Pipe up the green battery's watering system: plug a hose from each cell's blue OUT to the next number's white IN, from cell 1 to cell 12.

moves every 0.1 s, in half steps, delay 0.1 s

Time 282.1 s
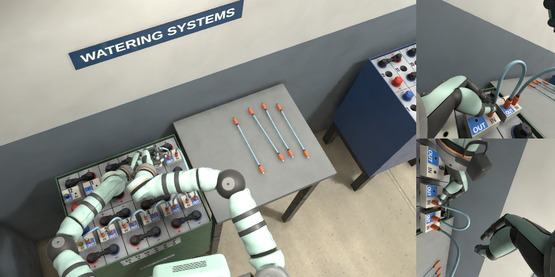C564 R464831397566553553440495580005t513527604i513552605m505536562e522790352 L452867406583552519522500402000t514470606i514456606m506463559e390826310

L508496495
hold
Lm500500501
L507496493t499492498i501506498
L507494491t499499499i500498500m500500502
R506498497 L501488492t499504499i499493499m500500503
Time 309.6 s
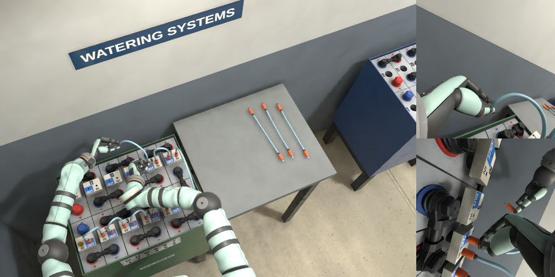C564 R446867401558553562428497570000t511537603i513547606m506537555e505815343 L419851415589538525527501404000t512470606i514454606m506462553e382832308

Rt502502500i501492498
hold
Rt502503499m500500502
Ri502491497
Rm500500502
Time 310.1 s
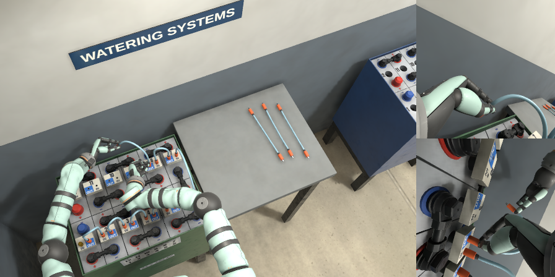C564 R446867401558553562428497569000t512537603i513547606m506536558e505815343 L419851415589538525527501404000t512470606i514454606m506462553e382832308

R506504499498500500500t501500500i501495498 L504496498
R504498498500500500500t501493501i500503499m500500503 L504496496
R502494496t501488501i499508500
R497492492t501488501i499509500
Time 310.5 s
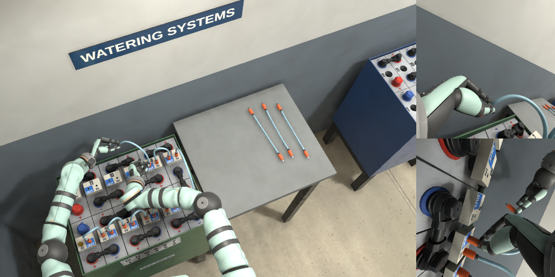C564 R446867401558553562428497569000t512533604i514547605m506536561e505814343 L419851415589538525527501404000t512470606i514454606m506462553e381833308

R491484485 L502494496
R486476477t500497500i500503500 L501494494
R481464472 L502494484502502500500
R479450470 L505496471500506500500e481500488
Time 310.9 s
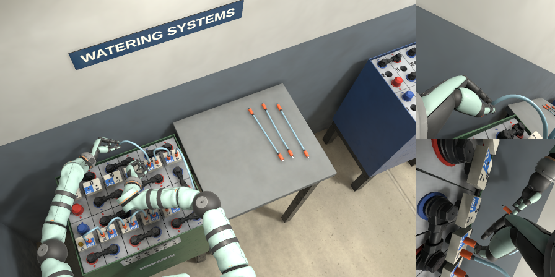C564 R444864398558553562428497569009t513524605i513555605m506537562e504813343 L419851415589538525527501404000t512470606i514454606m506462553e381832308

R485438473498498500500e494464499 L516494454500510500500e466498479
R494428478498494500500e506454503 L526498441498514502500
R500418484500490500500e519452506 L542514438498518502500t504470486i506529485
R505414485500488500500e523452506 L555530444498520502500t505466483i507533481
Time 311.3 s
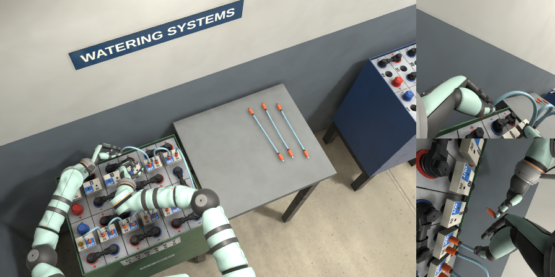C564 R440852393556554563427498568009t513524604i513555605m506537562e504805343 L422851406590538519520501402000t512470606i514454606m506462553e373832302

R507422487500490500500 L555538463498518502500
R505436489498492500500 L546536479498514502500t503473488i505527487m500500499
R503452492498494500500 L527528489
R503466494500496500500 L514516495500504500500
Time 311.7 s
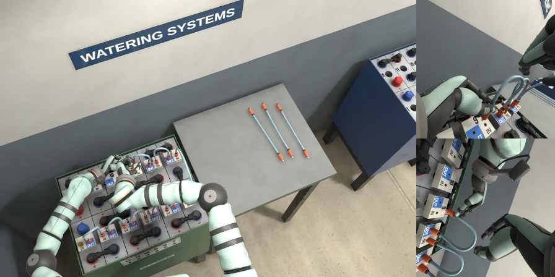C564 R440834391550554567421498561009t513524604i513555605m506537562e510794344 L433860397591540507507500400000t512470606i514454606m506462552e374838300

R504478496 L506506497
R504486498
R504494498500500500500 L502498498
hold
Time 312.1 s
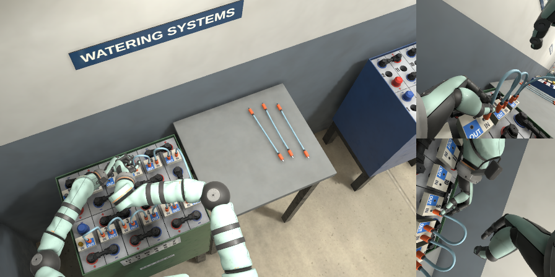C564 R440830390550554568420498560009t513524604i513555605m506537562e511793344 L433862397592540506506500400000t512470606i514454606m506462552e375839301

hold
R502496498
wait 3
L504498500
hold
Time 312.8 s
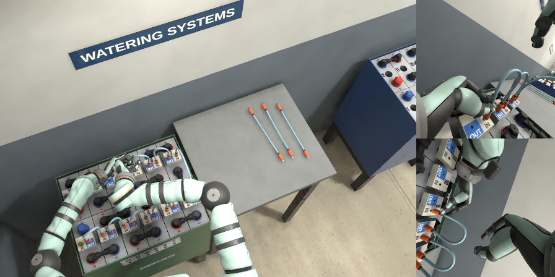C564 R440830390550554568420498560009t513524604i513555605m506537562e510793344 L433862397592540506506500400000t512470606i514454606m506462552e375840301

hold
hold
L504494502
L507494505
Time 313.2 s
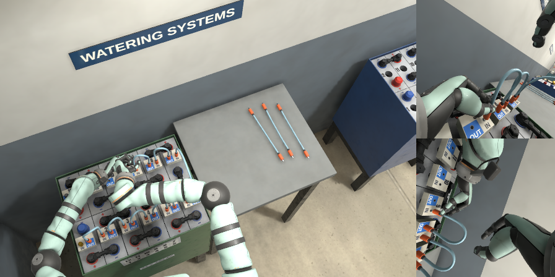C564 R440830390550554568420498560009t513524604i513555605m506537562e510793344 L433862398592540506506500400000t512470606i514454606m506462552e375840301

L506500503500500502500
L506504499
L504506498
L502506498
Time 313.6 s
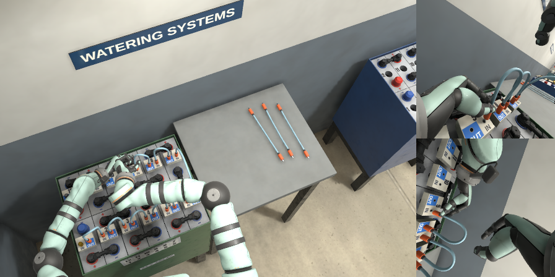C564 R440830390550554568420498560009t513524604i513555605m506537562e510793344 L434864399591540506506500400000t512470606i514454606m506462552e377840302

L502504496
L504506496
L504508496t504468485i506531483m500500501
L502508496t505464481i507535479
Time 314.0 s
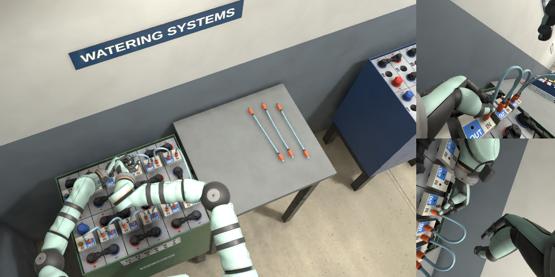C564 R440830390550554568420498560009t513524604i513555605m506537562e510793344 L434864399591540506506500400000t512470606i514454606m506462552e378841302

L502508496t506460477i508538474
Lt507457473i510541470
Lt508454468i511544464
Lt508453466i511545462
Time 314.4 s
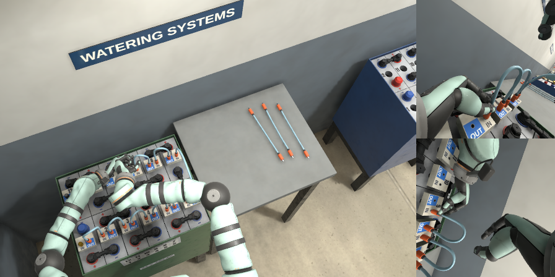C564 R440830390550554568420498560009t513524604i513555605m506537562e510793344 L434865398592540506506500400000t512469605i514454606m506462553e378841302

hold
L504510496
L504512496
L503512494
